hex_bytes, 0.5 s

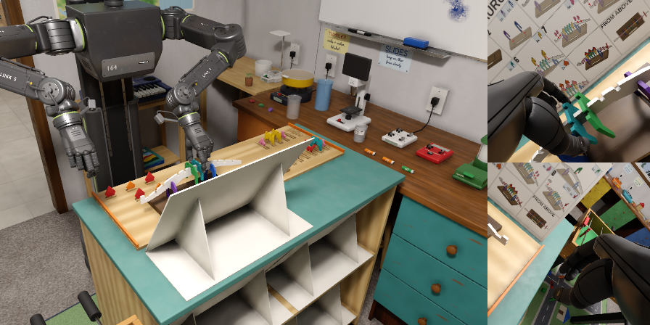R -368 543 849, 0 100 0, 64 0 -76, 19, tips 13 24 105, 20 55 105, 5 55 105, -9 34 55, -19 34 49. L -112 604 994, 0 100 -2, -64 1 76, 32, tips 12 -8 104, 12 -70 106, 5 -37 56, -8 -35 50, -18 -34 45. Base. Camera 721, 2 51 86, 100 -4 0

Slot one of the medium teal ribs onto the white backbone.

800800800800800800C318008008008008008008008008008008008008008008008057F87F180080080091C8058678087F9793802800800800800800800800800800800800800
